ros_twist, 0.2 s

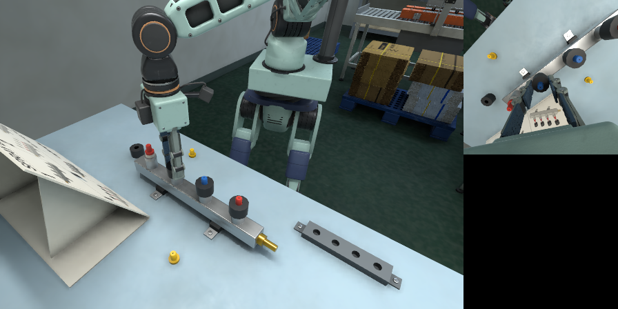R 554 -152 106, 1 0 -100, 66 75 0, 39. Base. Camera 931 101 496, -74 -23 -63, -31 95 3

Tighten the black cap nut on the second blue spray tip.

twist: {linear: {x: -0.002, y: 0.001, z: 0.000}, angular: {x: 0.00, y: -0.02, z: -0.01}}
gripper: {position: 0.054}
cmd_vel: {linear: {x: 0.000, y: 0.000}, angular: {z: 0.00}}
